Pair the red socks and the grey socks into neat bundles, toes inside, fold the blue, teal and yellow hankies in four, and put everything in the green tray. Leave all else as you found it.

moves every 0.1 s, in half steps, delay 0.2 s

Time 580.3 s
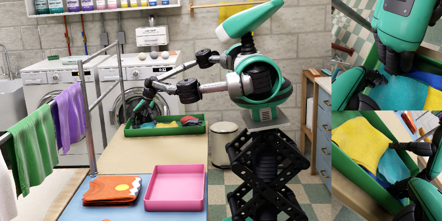C517 R458663753477597499487496401096t515488623i520597626m504607625r487607622l472604602e546592799 L457659722515595474586475456096t515513623i521403626m504394625r487393622l473397603e513600650

R507506497 Li500503501
R507506497
R507506497i504499500 Li500503501
R509506498i504501500
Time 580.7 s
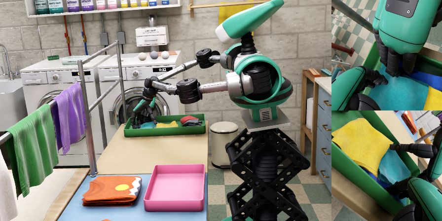C517 R459663753477597499487496401096t515488623i520596627m504607625r487607622l472604602e547592799 L457659722515595474586475456096t515513623i521404626m504394625r487393622l473397603e513600650

hold
Li500502500
Ri503501499 Li500501500m500499501
Ri503502499 Li501500500
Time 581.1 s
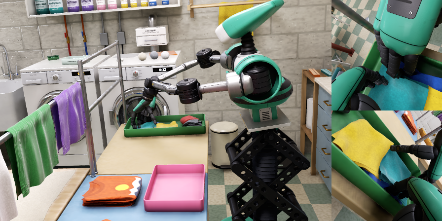C517 R460663753477597499487496401096t515488623i521597627m504607625r487607622l472604602e547592800 L457659722515595474586475456096t515513623i520405627m504394625r487393622l473397603e513600650

Li501500500
R503506497 Li500499500
Lm501498499
Ri503500500
Li501499499
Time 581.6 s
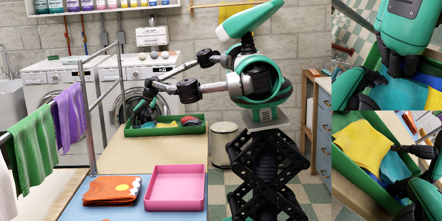C517 R460663753477597499487496401096t515488623i521598626m504607625r487607622l472604602e547592800 L457659722515595474586475456096t515513623i521404627m504394626r487393622l473397603e513600650

Ri502499501 Li501498499
Ri502498501 Li501497499m500499500
Li500498500
hold
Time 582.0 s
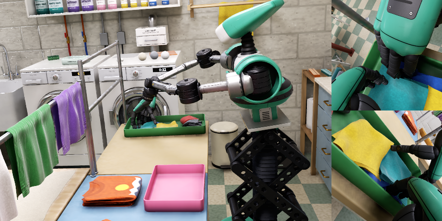C517 R460663753477597499487496401096t515488623i521597626m504607625r487607622l472604602e547592800 L457659722515595474586475456096t515513623i521403626m504393625r487393622l473397603e513600650

Li500499500
Ri501499500
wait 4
Lm500500499
hold
Ri501498501
Li500498499m500500501
hold
hold
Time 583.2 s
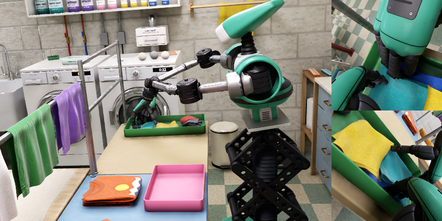C517 R460663753477597499487496401096t515488623i521597627m504607625r487607622l472604602e547592800 L457659722515595474586475456096t515513623i521403626m504393625r487393622l473397603e513600650

hold
Ri502499500 Li500499500
Ri502500500 Li500500501
hold
Ri502500500 Li501501500
Li501500500
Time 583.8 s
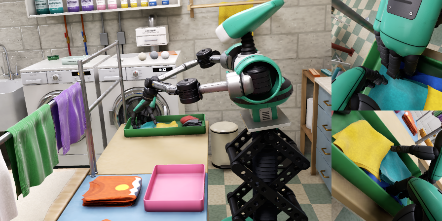C517 R460663753477597499487496401096t515488623i521597626m504607625r487607622l472604602e547592800 L457659722515595474586475456096t515513623i520404627m504394625r487393622l473397603e513600650

Ri502501500 Li501499499
Li500498499
hold
hold
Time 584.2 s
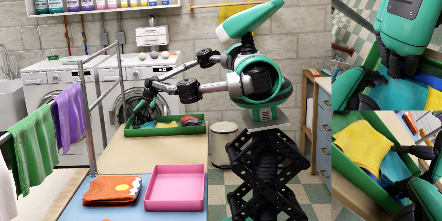C517 R460663753477597499487496401096t515488623i521597626m504607625r487607622l472604602e547592800 L457659722515595474586475456096t515513623i521404626m504394626r487393622l473397603e513600650

Li501499500
Li501500500
Ri501501499 Lm500500499
Ri501502499 Li500501500
Li500501501
Ri501501500 Li500502501m500499500
Ri501500500
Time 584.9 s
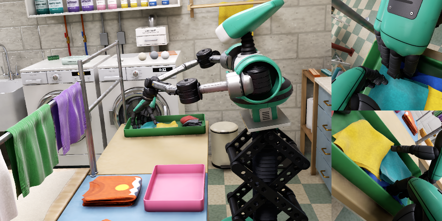C517 R460663753477597499487496401096t515488623i521598626m504607625r487607622l472604602e547592800 L457659722515595474586475456096t515513623i521404626m504394625r487393622l473397603e513600650

Ri501499501
hold
Ri501498501 Li501500500m500500501
hold
Ri502499500
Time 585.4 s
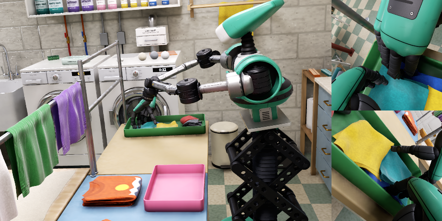C517 R460663753477597499487496401096t515488623i521597626m504607625r487607622l472604602e547592800 L457659722515595474586475456096t515513623i521404627m504394626r487393622l473397603e513600650

Ri502500500
R500504503
R499502506 Li500499500
R500498510
R502494512i501499500
R503488513503500500500
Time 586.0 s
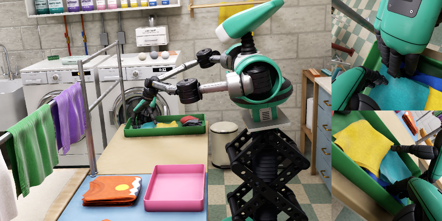C517 R460663754477597499488496401096t515488623i522599626m504607625r487607622l472604602e547592800 L457659722515595474586475456096t515513623i521404627m504394626r487393622l473397603e513600650

R504484512505502503500i499504499 Li500498499
R508484514505502506500i499507498
R510486515505502506500i499507498 Li501497499
R507492512504502505500 Lm500500499
